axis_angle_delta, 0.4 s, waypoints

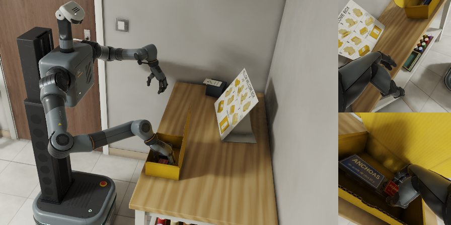R 592 -227 815, 0 0 -100, 100 0 0, 42, tips 17 15 124, 26 73 125, 6 72 124, -15 70 121. L 428 309 919, -23 9 -97, -90 36 25, 69, tips 17 -4 124, 27 -89 125, 6 -89 125, -16 -89 121. Base. Camera 777 -1459 1870, -12 84 -53, 98 18 6

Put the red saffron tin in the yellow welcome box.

right position: 0.0 0.0 -0.1; rotation: 0.61 0.76 -0.22 0.1; gripper: 5.7; thumb: 0.0 -0.8 0.0; index: 0.1 1.0 0.0; middle: 0.0 1.3 0.0; ring: -0.1 1.3 0.0
left position: 0.0 0.0 0.0; rotation: -0.99 -0.16 0.03 0.1; gripper: 7.0; thumb: -0.1 0.0 0.0; index: 0.0 0.0 0.0; middle: 0.0 -0.1 0.0; ring: 0.0 0.0 0.0
base: 0.0 0.0 0.0
